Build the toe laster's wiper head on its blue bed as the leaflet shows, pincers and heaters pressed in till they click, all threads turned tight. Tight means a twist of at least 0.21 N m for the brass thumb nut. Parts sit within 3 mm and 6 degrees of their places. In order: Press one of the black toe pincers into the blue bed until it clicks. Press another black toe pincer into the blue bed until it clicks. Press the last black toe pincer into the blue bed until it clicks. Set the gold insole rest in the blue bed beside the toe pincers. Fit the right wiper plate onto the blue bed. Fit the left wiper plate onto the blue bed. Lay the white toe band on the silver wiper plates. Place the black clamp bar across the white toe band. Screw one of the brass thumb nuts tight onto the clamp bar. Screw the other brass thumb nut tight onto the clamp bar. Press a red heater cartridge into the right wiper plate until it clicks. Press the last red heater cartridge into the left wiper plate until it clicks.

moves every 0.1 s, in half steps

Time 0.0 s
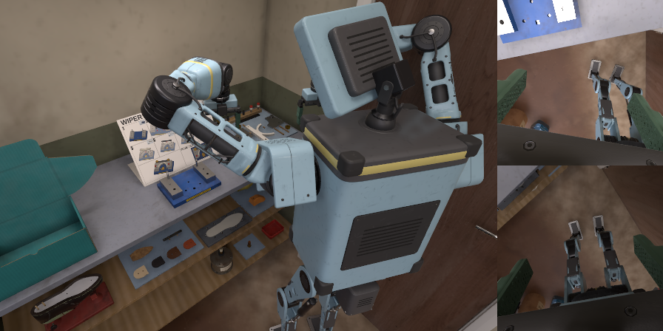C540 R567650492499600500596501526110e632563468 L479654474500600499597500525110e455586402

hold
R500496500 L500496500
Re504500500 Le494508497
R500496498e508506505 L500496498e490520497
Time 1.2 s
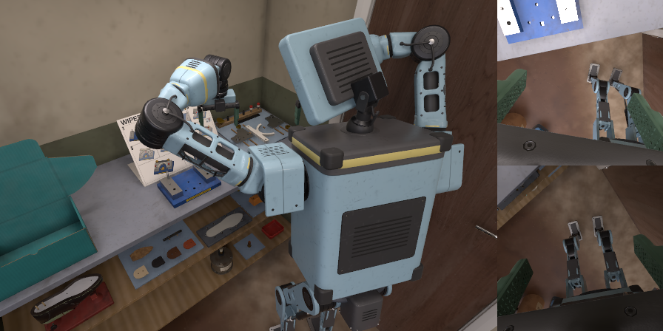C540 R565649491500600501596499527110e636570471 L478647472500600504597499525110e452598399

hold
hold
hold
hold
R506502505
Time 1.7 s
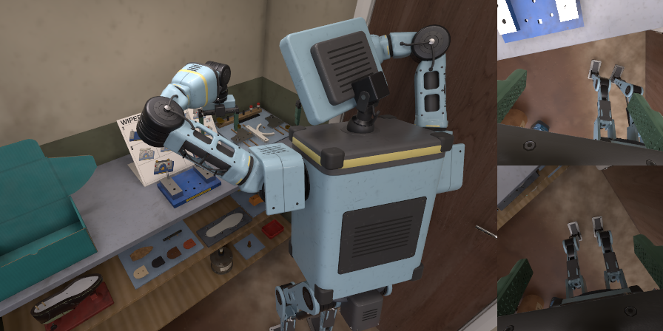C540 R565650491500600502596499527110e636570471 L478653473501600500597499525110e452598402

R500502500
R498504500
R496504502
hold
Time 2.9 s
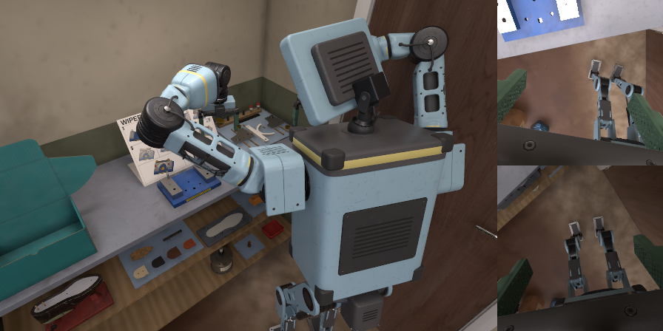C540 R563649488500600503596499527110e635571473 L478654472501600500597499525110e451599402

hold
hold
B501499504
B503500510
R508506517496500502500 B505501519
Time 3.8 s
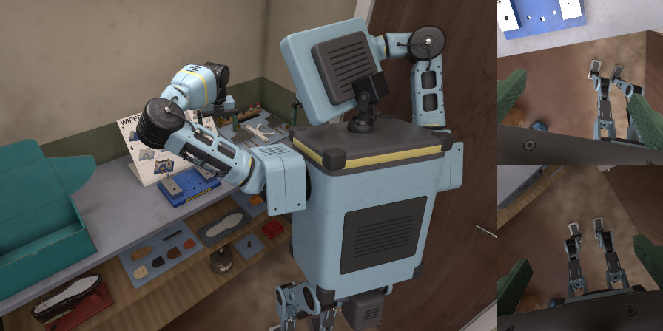C540 R561649488501600503596499529110e633571474 L477653471501600500596500527110e451599401

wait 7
R507504513
hold
hold
hold
hold
R507504513
hold
hold
R507504513
hold
hold
R505504513
hold
hold
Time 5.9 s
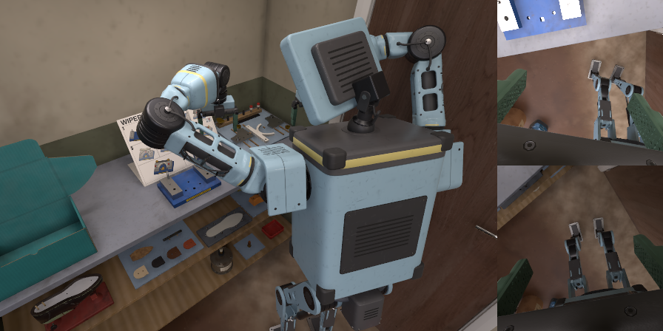C540 R561649488500600503596499529110e633571474 L477653471501600500596500527110e451598401

R505504513
hold
hold
R505502511
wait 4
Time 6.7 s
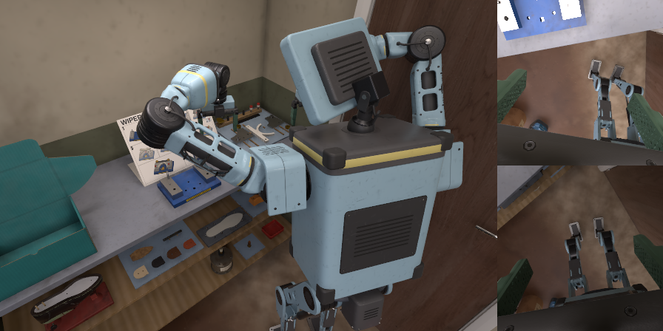C540 R561648488501600503596499529110e633571474 L477654471500600500596500527110e451599401

hold
R505502511
hold
R505504511
R505504511 B499500498
B498500495
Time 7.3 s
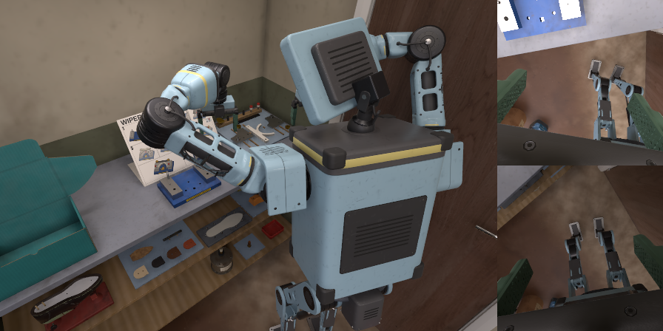C540 R561648488501600503596499529110e633571473 L477653471500600500596500527110e451598401

B498500493
B499500494
B500500500
hold
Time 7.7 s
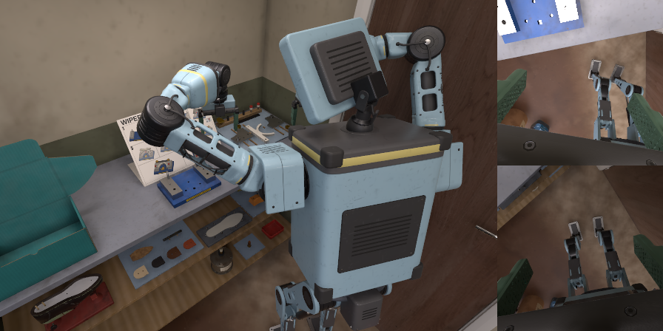C540 R561649489501600502596498527110e634571473 L478654474501600499597499526110e451599402

hold
R508500505 L508500505
hold
hold
hold
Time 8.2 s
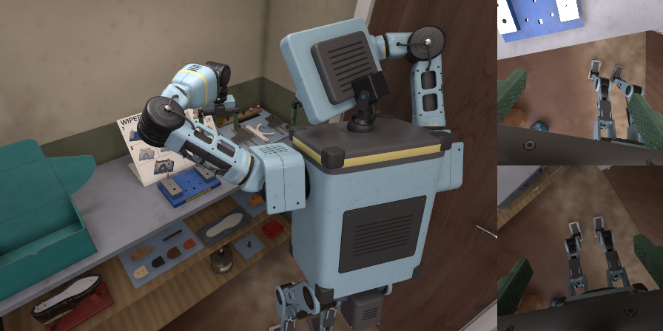C540 R561649488501600502596499528110e633571472 L478654473501600500597500526110e451599401

Re508510517
R510502505e513520533
Re512524537
R514502519498500502500e497494488 L514496519
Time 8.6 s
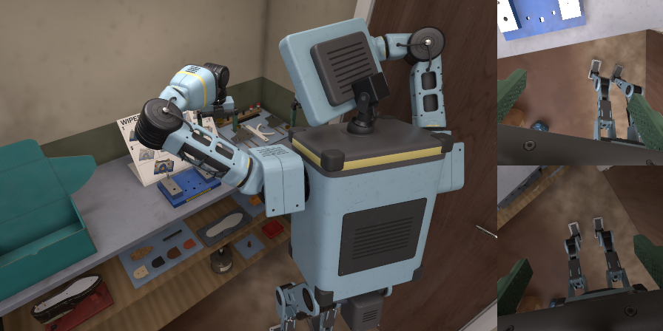C540 R560648486501600503596498528110e634573475 L477654471501600500597499526110e451599402

Re499492488
hold
hold
R513498511
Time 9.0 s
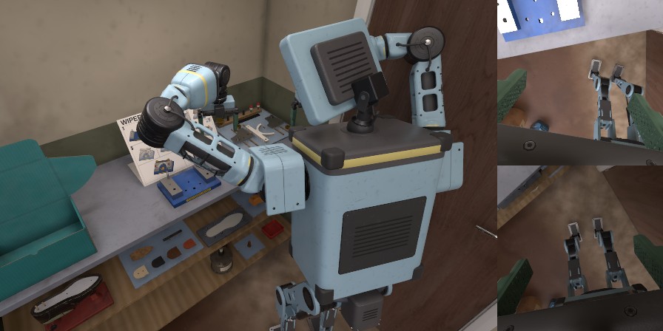C540 R561648487502600503596498528110e633572474 L478654472501600499597499526110e452599402

R509502509e503506508
R509504509500500500500e509518529
R511506511498500500500e513536554
R511500515500500502500 L511498513
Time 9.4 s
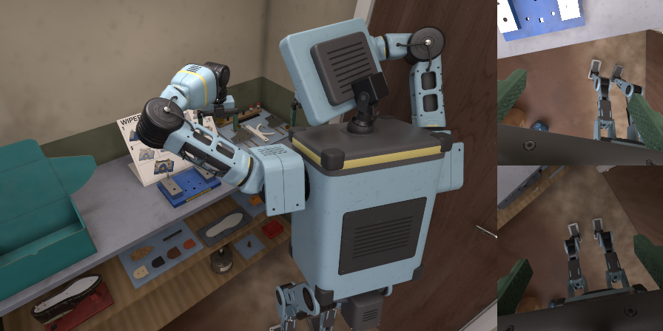C540 R560648486502600504596497528110e633572474 L477654472501600500597499526110e452599402

R511500513 L511494513
hold
hold
hold
R511502513
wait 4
R511504513
hold
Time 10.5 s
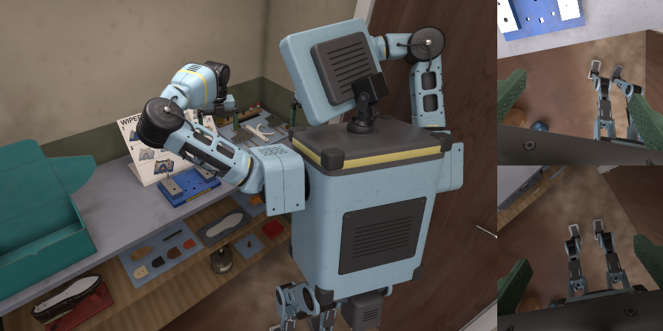C540 R560648486501600505596497528110e633572474 L478653472501600500597499526110e452599402

R511502513
hold
hold
hold
hold
R509502513
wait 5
R507504513
R491508513
R465512513
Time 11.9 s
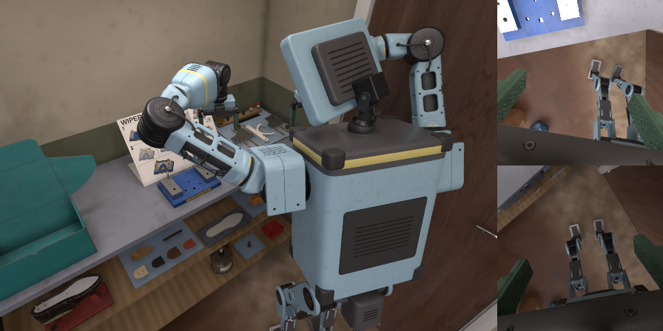C540 R559648487501600505596498528110e632573474 L478653472500600500597500526110e452599402

R437516508498502500500
R414520496498504500500e422534514
R407524481496504502500e420542516
R418526478496502502500e427540511
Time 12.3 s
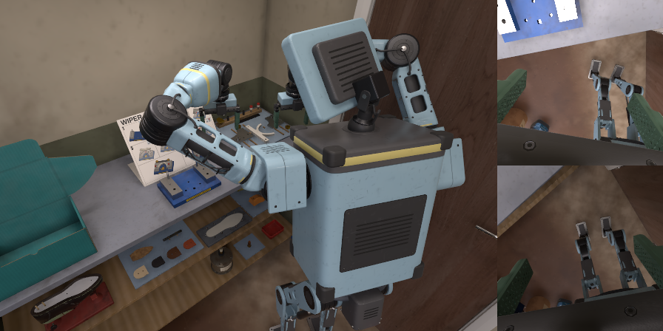C540 R543652486501600502596499526110e616580477 L479653473500600499597500526110e452599402

R437522484496500502500e443532504
R463514490e466522503
R484508496
R496500498500502502500
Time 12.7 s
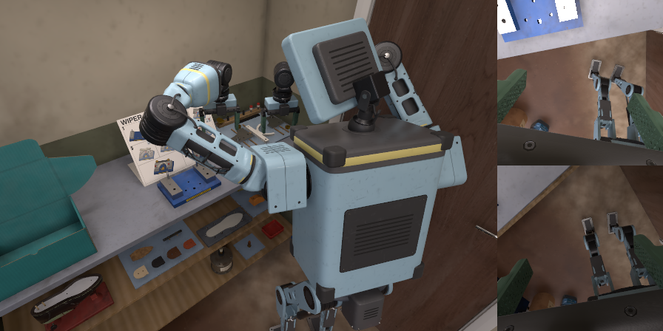C540 R533656484501600500597499526110e608585478 L479653474500600499597500526110e452599402

hold
R500502500500500500500
R500502502
Re504514519
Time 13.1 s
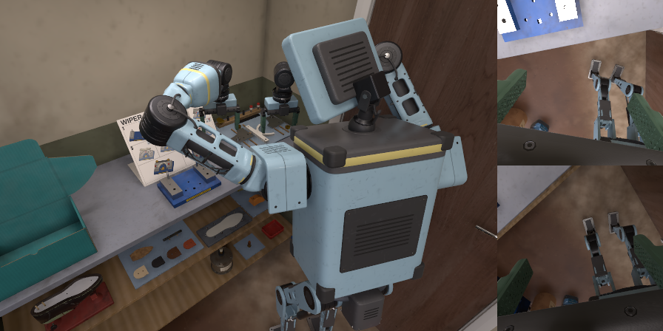C540 R533655484500600500597500526110e608585478 L479653473500600499597500526110e452599402

Re508528537
R500502500e508538543
R500500500e506542543
Re502548542
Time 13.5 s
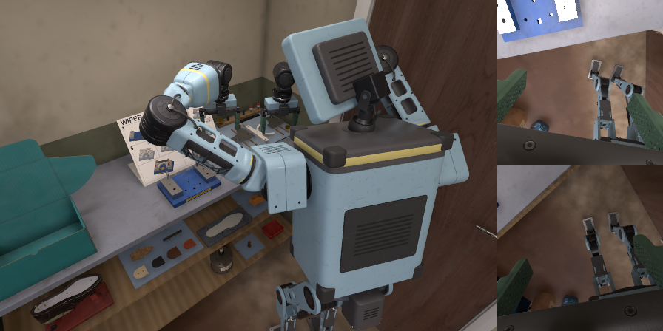C540 R533656484500600500597500526110e609593486 L479653473500600499597500526110e452599402

Re504544537
Re499536526
L500500500
hold
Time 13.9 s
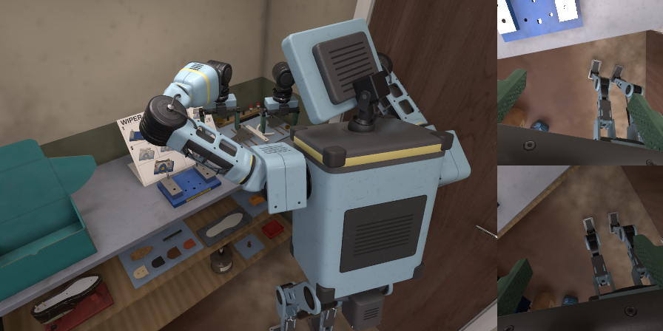C540 R533656484500600500597500525110e610600492 L479653473500600499597500526110e452599402

hold
hold
hold
B501500503
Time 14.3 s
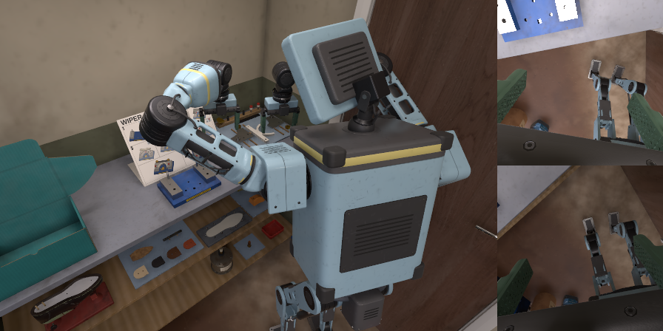C540 R533655484500600500597500525110e610599492 L479653473500600499597500526110e452599402

B502501509
B505501517
B507502525
B509503533
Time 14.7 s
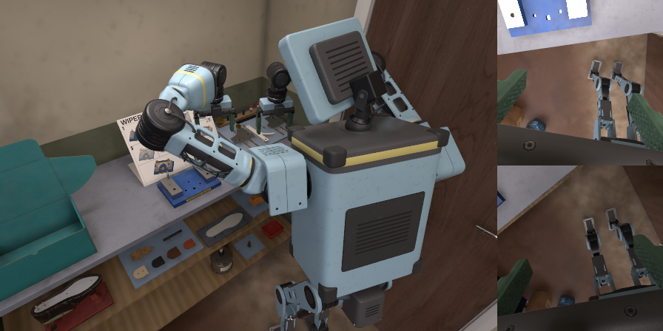C540 R527655483500600500595500531110e604599494 L474653469500600499595500532110e451599397

B511503540
B513504547
B515505554
B517505560
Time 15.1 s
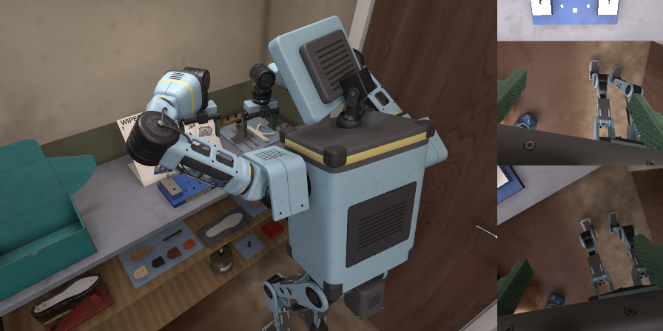C540 R513655478500600500589500545110e588599501 L462653456500600499589500546110e450599383

B518505566
B519506571
B520507575
B521507577
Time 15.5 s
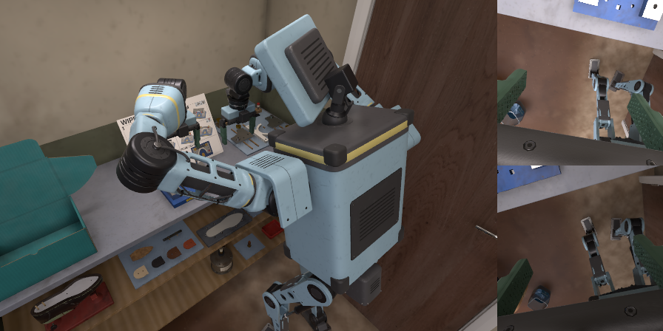C540 R493655468500600500577500563110e563599506 L448653435501600500577500564110e452599362

B522507580
B523507582
B523508583
B522508582
